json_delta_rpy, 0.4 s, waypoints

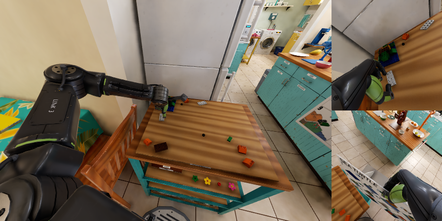R 478 -503 1289, 7 41 -91, 54 -78 -32, 0, tips 15 40 125, 19 53 126, 5 52 125, -13 49 121, -27 51 109. L 531 230 921, 1 -1 -100, -90 -43 -1, 15, tips 17 -25 107, 18 -68 108, 7 -43 74, -10 -40 66, -21 -39 59. Base. Head 24 41. Camera 100 32 1360, 69 30 -66, 40 -92 0

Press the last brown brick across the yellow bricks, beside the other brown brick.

{"right": {"position": {"x": -0.4, "y": 0.0, "z": 0.9}, "thumb": {"thumb_x": 2.5, "thumb_y": 19.0, "thumb_z": -7.1}, "index": {"index_x": -0.1, "index_y": -15.0, "index_z": -6.0}, "middle": {"middle_x": 0.1, "middle_y": -2.7, "middle_z": -1.4}, "ring": {"ring_x": 0.3, "ring_y": -1.9, "ring_z": -0.8}, "little": {"little_x": 0.0, "little_y": -0.2, "little_z": -0.1}}, "left": {"position": {"x": -90.7, "y": -30.6, "z": -3.0}, "rotation": {"roll": 0.3, "pitch": 0.7, "yaw": 7.9}, "thumb": {"thumb_x": -0.1, "thumb_y": 0.0, "thumb_z": 0.0}, "index": {"index_x": 0.0, "index_y": 0.2, "index_z": 0.0}, "middle": {"middle_x": 0.0, "middle_y": 0.2, "middle_z": -0.3}, "ring": {"ring_x": 0.0, "ring_y": 0.0, "ring_z": -0.3}, "little": {"little_x": 0.4, "little_y": 0.0, "little_z": 0.0}}, "base": {"forward": 0.0, "left": -0.1, "turn_left": 0.0}}
